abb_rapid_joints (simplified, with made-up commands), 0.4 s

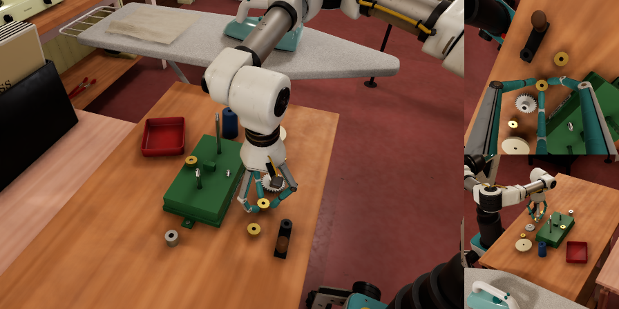R joints 108 23 -105 108 -82 81 -106, 420 3 19, -5 -7 -100, 99 15 -6, 28, tips 0 -20 199, 18 11 199, -18 10 200. Torso joints 243. Camera 286 424 598, 32 -64 -70, -90 -44 -1
MoveAbsJ [108.4,23.0,-105.4,108.3,-82.3,80.7,-105.9], v10, fine, tool0;
g_MoveTo 27.8;
Set_thumb [0.0,-19.8,199.4];
Set_index [17.6,11.1,199.4];
Set_middle [-17.6,10.0,199.5];
Set_torso [243.4];

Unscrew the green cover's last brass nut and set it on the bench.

MoveAbsJ [113.2,23.7,-101.8,101.9,-75.9,86.5,-113.2], v200, fine, tool0;
g_MoveTo 34.7;
Set_thumb [0.0,-22.9,199.3];
Set_index [21.0,12.6,199.3];
Set_middle [-20.9,11.5,199.4];
Set_torso [245.1];
